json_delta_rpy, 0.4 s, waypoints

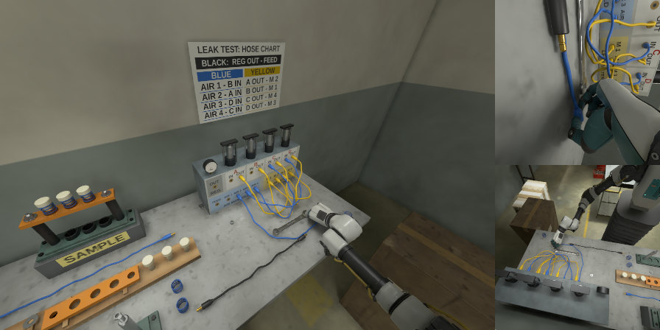R 460 -552 842, 33 -63 -71, 89 46 1, 3, tips 18 34 106, 18 60 108, 6 43 67, -9 40 59, -21 40 54. Base. Head -22 33. Camera 82 -38 1500, 77 -31 -56, -38 -93 0

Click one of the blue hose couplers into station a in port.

{"arm": {"position": {"x": 0.0, "y": 0.9, "z": 9.4}, "rotation": {"roll": 0.1, "pitch": 0.2, "yaw": -0.1}, "grip": 0.00, "thumb": {"thumb_x": 3.9, "thumb_y": 24.5, "thumb_z": -17.4}, "index": {"index_x": 6.1, "index_y": -25.4, "index_z": -19.3}, "middle": {"middle_x": 0.0, "middle_y": 0.0, "middle_z": -3.5}, "ring": {"ring_x": -0.5, "ring_y": 1.5, "ring_z": -2.4}, "little": {"little_x": 0.1, "little_y": 0.8, "little_z": -1.8}}, "base": {"forward": 0.1, "left": -0.2, "turn_left": 0.0}}
